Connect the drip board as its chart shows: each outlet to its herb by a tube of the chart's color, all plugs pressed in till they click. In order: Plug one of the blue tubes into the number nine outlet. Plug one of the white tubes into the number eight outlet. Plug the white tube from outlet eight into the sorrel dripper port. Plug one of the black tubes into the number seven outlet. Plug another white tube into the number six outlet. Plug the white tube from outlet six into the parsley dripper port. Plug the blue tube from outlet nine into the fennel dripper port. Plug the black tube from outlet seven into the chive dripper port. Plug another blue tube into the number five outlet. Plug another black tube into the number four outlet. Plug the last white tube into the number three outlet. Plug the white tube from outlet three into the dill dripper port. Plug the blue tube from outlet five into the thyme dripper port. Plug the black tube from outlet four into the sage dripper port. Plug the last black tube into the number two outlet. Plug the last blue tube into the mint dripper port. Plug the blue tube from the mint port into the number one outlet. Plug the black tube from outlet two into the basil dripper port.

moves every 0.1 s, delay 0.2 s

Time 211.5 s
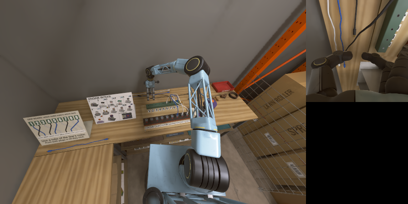C553 R488718451489599493516495401023t500476658i530624657m500523660r470623658e568592380 E503553

R445515522500516499500
R459525516501511499500
R476533509501506500500
R491532505
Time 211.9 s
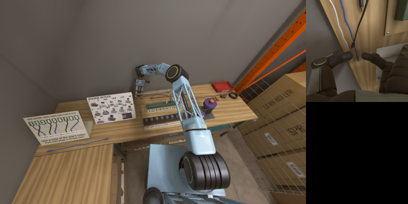C553 R463724460489599493489492401023t500476658i530624657m500523660r470623658e542607383 E503553

R498525502
R501514501
hold
R501501500
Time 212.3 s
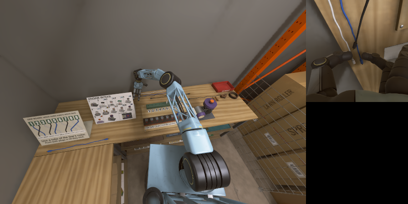C553 R459736462489599494486492401023t500476658i530624657m500523660r470623658e533620383 E503553

hold
hold
hold
hold
